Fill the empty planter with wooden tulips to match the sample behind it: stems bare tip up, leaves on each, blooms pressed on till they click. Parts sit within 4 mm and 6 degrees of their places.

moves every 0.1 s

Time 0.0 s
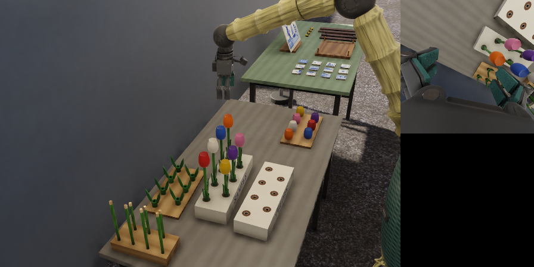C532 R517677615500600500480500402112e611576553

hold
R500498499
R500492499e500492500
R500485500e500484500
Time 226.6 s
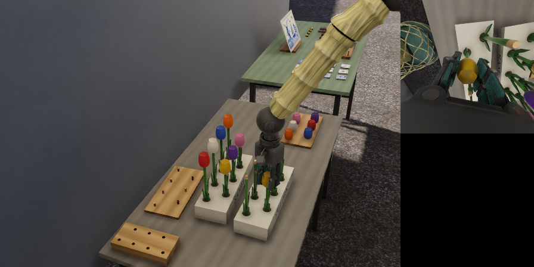C532 R546710513500600500432500573036e619557504

hold
hold
R500503500
R500507500
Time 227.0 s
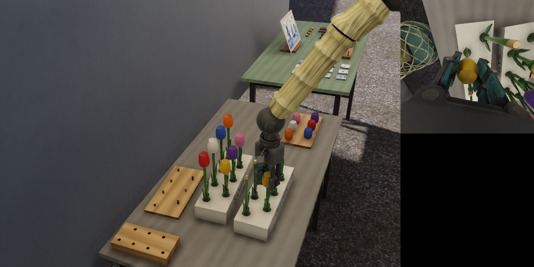C532 R546710513500600500432500573036e619558504

R500509500
R500510500
hold
hold
R501510500
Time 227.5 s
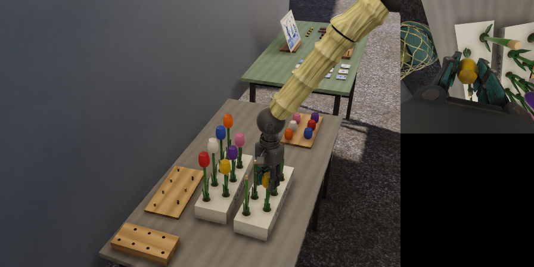C532 R546711513500600500432500573036e618558504

hold
hold
R500505500
R500501500500500500520
hold
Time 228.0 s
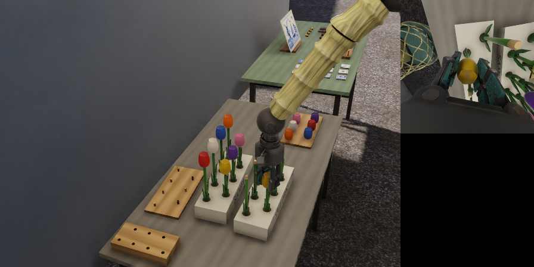C532 R546711513500600500432500573044e619558504

hold
R500499499
hold
hold
hold
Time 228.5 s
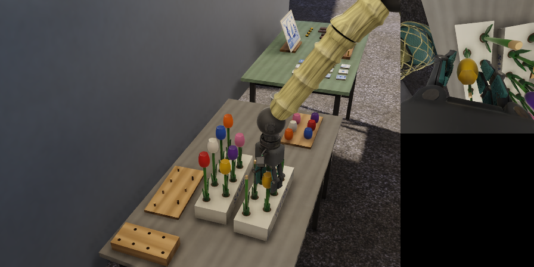C532 R546711513500600500432500573056e619558503

R500492500
R500483500e510491501
R501474500e515487501
R501469501e519485500
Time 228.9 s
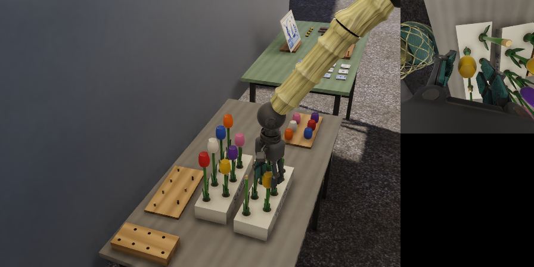C532 R546705513499600500432500573056e623554503

R503471505e519486502
R506476512e517487506
R511483523e515489514
R516489534e515490522
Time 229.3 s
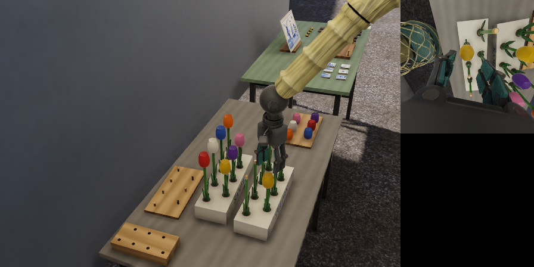C532 R549694518499600500432500573056e631548506

R521495544e514492527
R524499548e513493530
R525502550e512495532
R524504550e511497532
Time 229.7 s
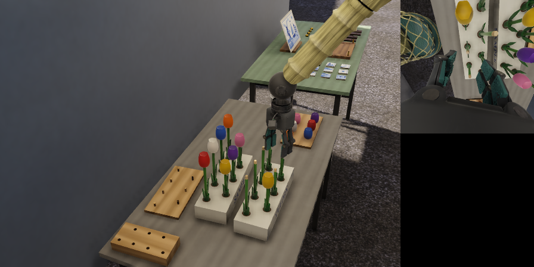C532 R558693536499600499432500573056e637545520

R524506549e510499531
R524506549e509500531
R524507549501499499500e509501531
R524508549e509502531
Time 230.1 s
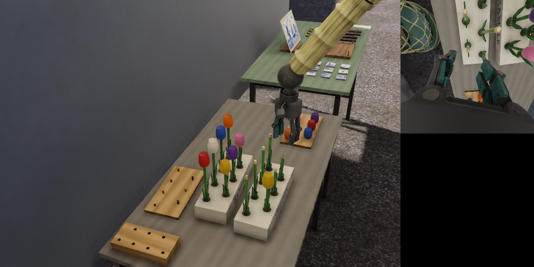C532 R569695560500600499431500573056e642545535

R524509549e510504531
R524508549e511504531
R524508549e511505531
R523508549e511506531
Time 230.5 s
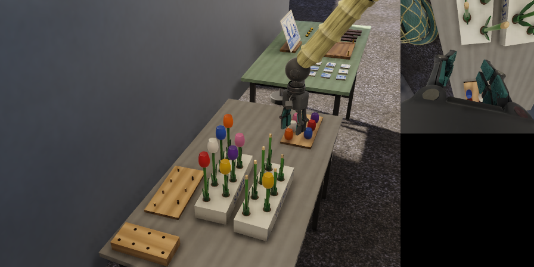C532 R580699582500600499431500572056e647547550

R523509548e512507531
R524509548
R524509549
R524508549
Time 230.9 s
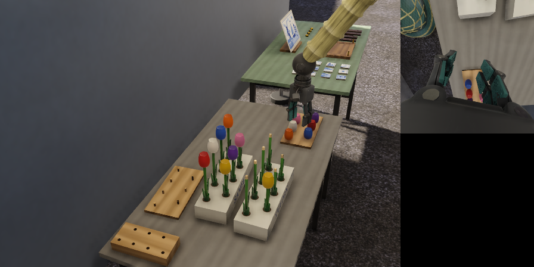C532 R591703603500600499431500572056e653551564

R523508549e516511531
R524509549e517512532
R524509549e515513530
R523510548e515513529
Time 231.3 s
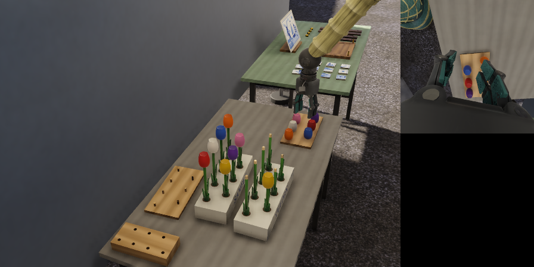C532 R602707625500600499431501572056e661556578

R523510548
R523511548
R523512548
R523513548e516520529
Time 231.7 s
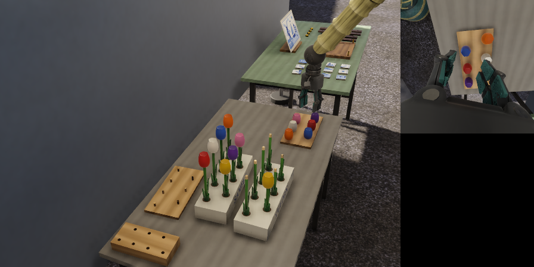C532 R612712646500600499431501572056e667563591

R523515546
R522517543
R519518539
R515518534e510522522
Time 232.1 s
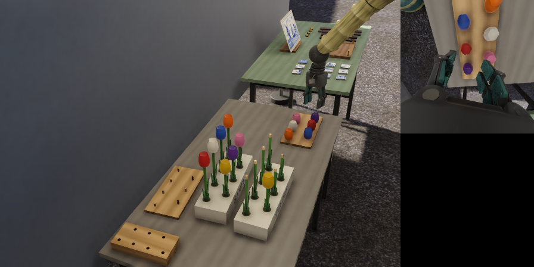C532 R622720665500600499431501572056e673573603

R513519527
R511520521
R507521514
R503522508
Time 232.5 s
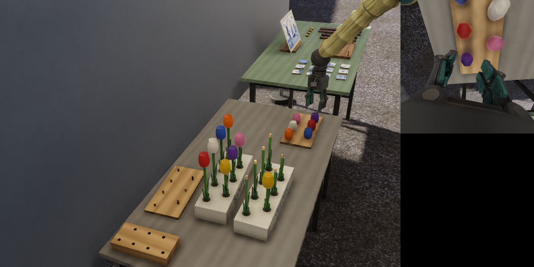C532 R627729675500600499431501572056e675582610

R501518503
R500512500
R500505499
hold
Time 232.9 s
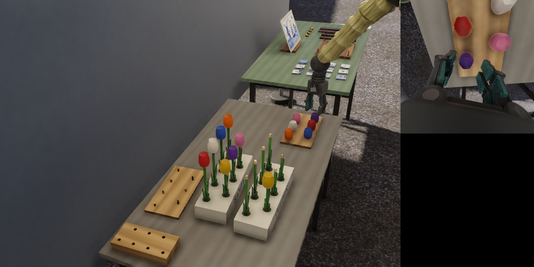C532 R627735676500600500431500572056e674586613

hold
hold
R500500499
hold
hold
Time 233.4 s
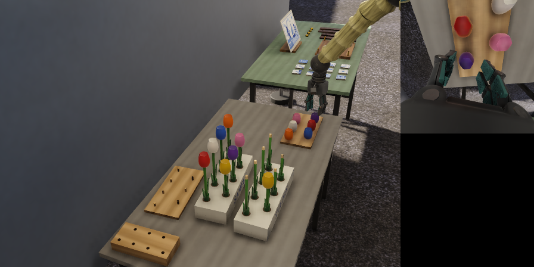C532 R627735676500600500431500572056e674586613

hold
hold
hold
R500498499
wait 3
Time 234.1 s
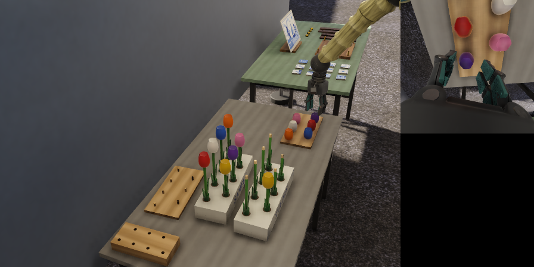C532 R627735676500600500431500572056e674586613

R501508498
R502517498
R502525499e499516510
R501527500
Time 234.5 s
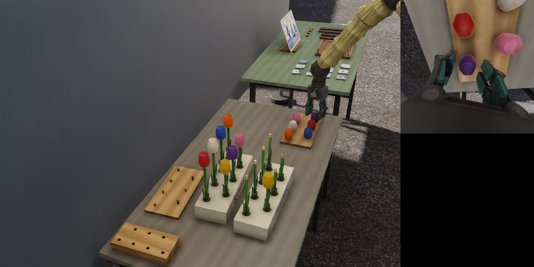C532 R628743676501600500431501572056e673590615

R500522499
R500513499
R500504499
R500500498
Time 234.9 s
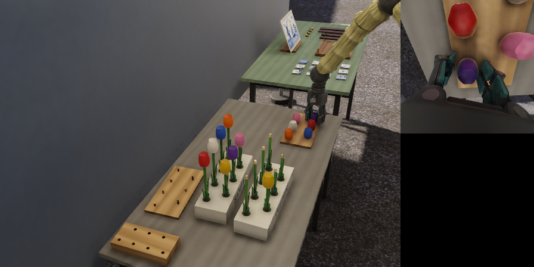C532 R628748676500600500431500572056e671595617

hold
R500499499500500500470
hold
hold
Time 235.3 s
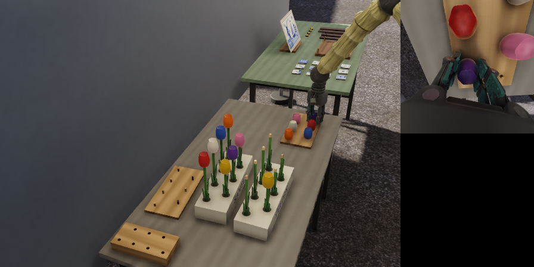C532 R628748676500600500431500572036e671595617

hold
hold
hold
hold
hold
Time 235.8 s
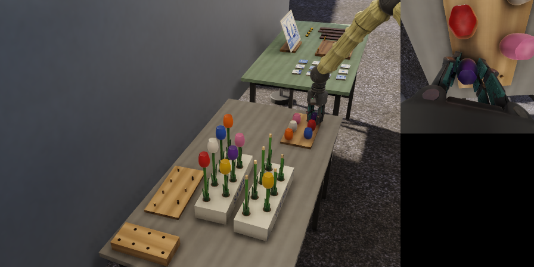C532 R628748676500600500431500572036e671595617

R500491500
R499482498
R497473492
R493468485
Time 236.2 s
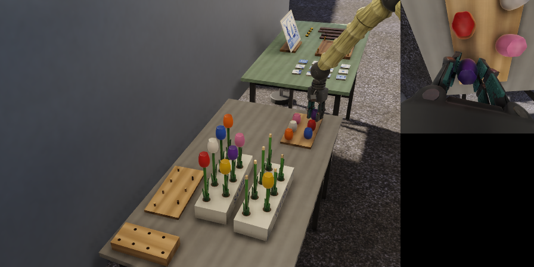C532 R627742675500600500431500572036e672590615

R487466475
R483467464500500500500e495469476
R480471458e492470474
R478474455e488473473
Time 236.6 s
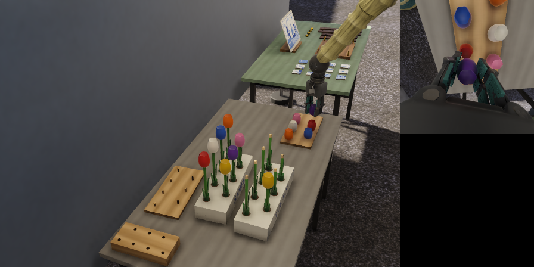C532 R621730663500600500431499572036e669576604

R478478454e486475472
R478481453e486477471
R477482452e485479471
R476482452e485480471
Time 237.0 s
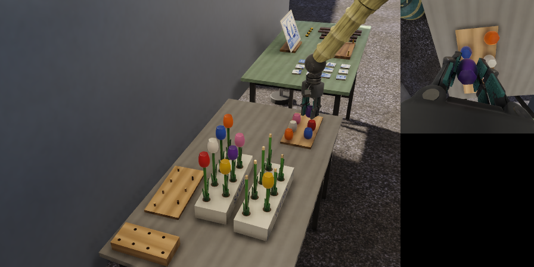C532 R610720641500600500431500572036e663565591

R476484451e485481471
R476486451e485483470
R476486452e486484469
R477485452e487485469
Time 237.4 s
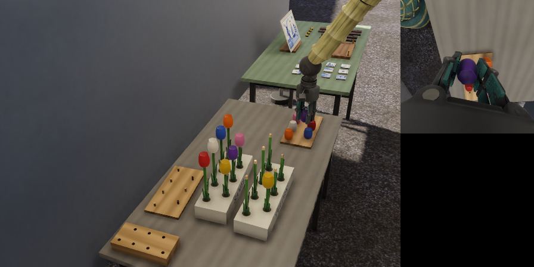C532 R600713620500600501431500572035e655558577

R476485451e487486469
R476486451e487487468
R477487451e488489468
R476487451e490490468
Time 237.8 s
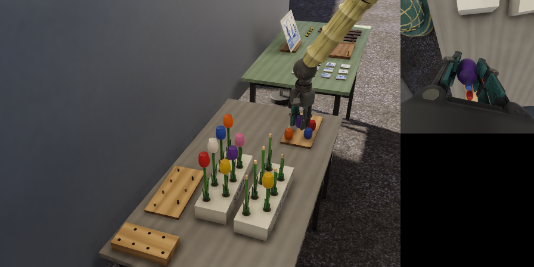C532 R589707599500600501431499572035e649552562

R476487451e490491468
R476486452e490491468
R476487452e491492468
R477488451e491494468
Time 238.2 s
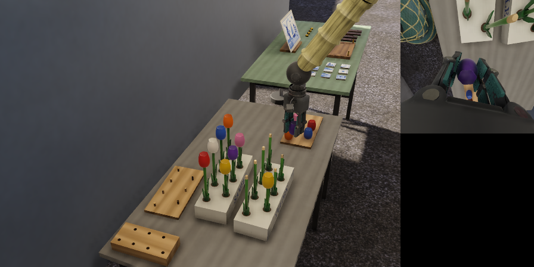C532 R580702580500600501431499572035e644548547

R477490451e491495468
R476490451e490496469
R476492452e490498471
R478494455e491500473
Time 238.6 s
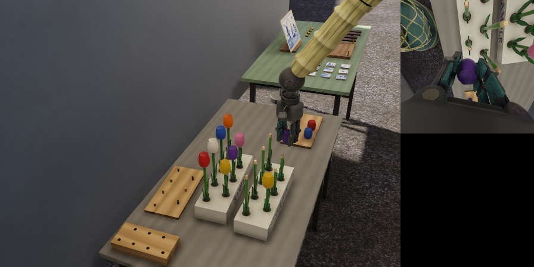C532 R569698556500600501431500572035e639546532

R480497460
R483499466
R486502472
R489506478
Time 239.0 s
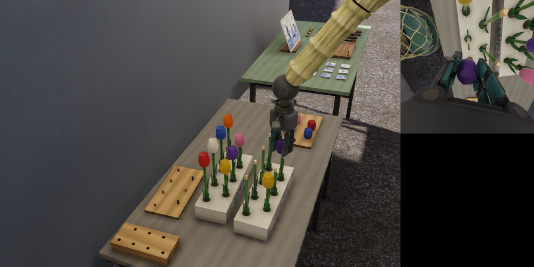C532 R561697541500600500431500572035e635547521

R492511484
R495514490
R497514496
R499511499
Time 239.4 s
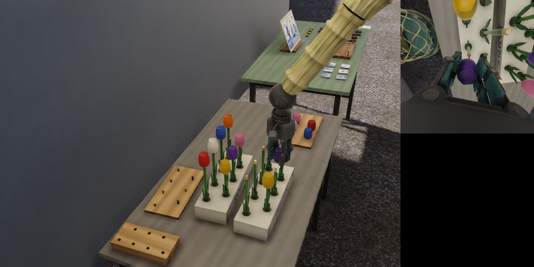C532 R558703536500600500431500572035e630550519

R501507500
R501502500
hold
hold
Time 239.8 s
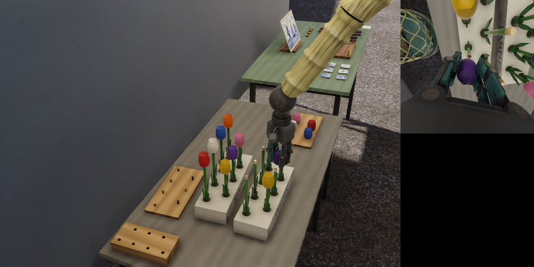C532 R559705536500600500431500572035e629551519

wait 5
R500500500
hold
hold
R500500500
hold
hold
hold
hold
R499500499
R497500498e498501502
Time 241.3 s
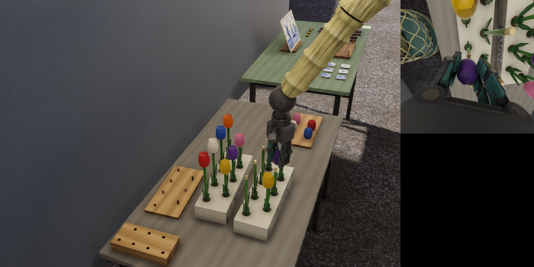C532 R558705536500600500431500572035e628551519

R496501496e498502502
R496502495e497502499
R497502495
R497501496
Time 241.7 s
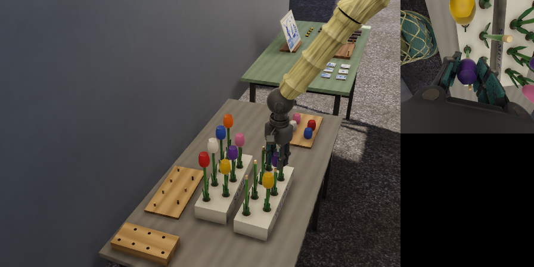C532 R556706534500600500431500572035e627552519

R497503497
R498504497
R499505498
R499505499
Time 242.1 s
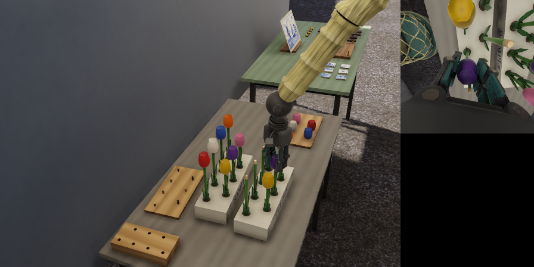C532 R556708533500600500431500572035e626553518

R500505500
R500505500
R500505500
R500504500
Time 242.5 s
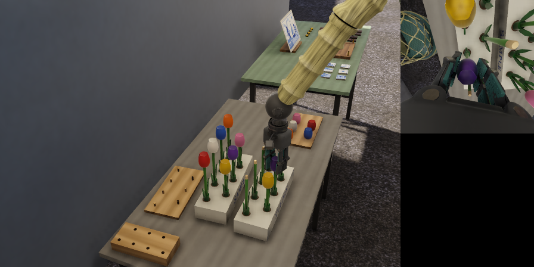C532 R556710534500600500431500572035e624554519

hold
hold
hold
R500503499
R500507499
